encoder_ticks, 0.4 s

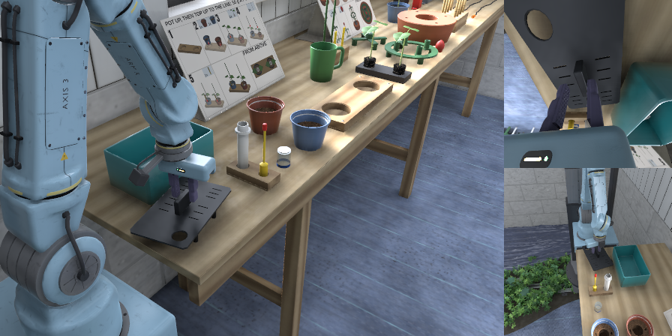R joints 0 8 6 143 -10 33 -14, 344 31 80, 1 0 -100, -24 97 0, 28. Torso joints 430. Base. Camera -174 -524 626, 68 49 -55, 59 -81 1
2044,2142,2120,3677,1929,2421,1893,28,430,0,0,2048

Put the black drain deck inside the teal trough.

2042,2185,2114,3692,1934,2358,1917,28,430,0,0,2048
